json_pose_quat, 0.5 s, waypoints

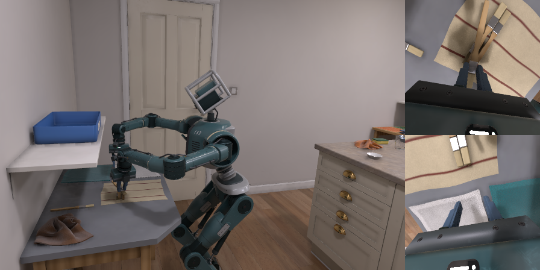R 509 -196 853, 2 10 -99, 100 -4 1, 50. L 512 66 821, 10 -32 -94, -95 -30 0, 19. Base. Camera 565 1397 1426, -32 -92 -24, -95 32 4
{"right": {"position": [0.509, -0.196, 0.853], "rotation": [0.030, -0.721, -0.691, -0.040], "gripper": 0.050}, "left": {"position": [0.512, 0.066, 0.821], "rotation": [0.102, 0.795, -0.583, 0.138], "gripper": 0.019}, "base": [0.000, 0.000, 0.000]}

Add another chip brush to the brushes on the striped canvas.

{"left": {"position": [0.506, 0.028, 0.814], "rotation": [0.127, 0.684, -0.708, 0.120], "gripper": 0.014}}
